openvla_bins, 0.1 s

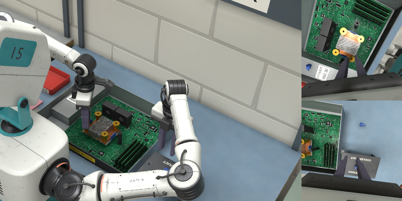R 56 161 1583, -7 74 66, 83 42 -37, 34. L -233 78 1712, -7 74 66, -4 66 -75, 25. Base. Camera 1265, 7 -75 -66

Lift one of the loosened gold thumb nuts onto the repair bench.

128 128 128 128 128 128 68 128 128 128 131 98 101 0 128 128 128
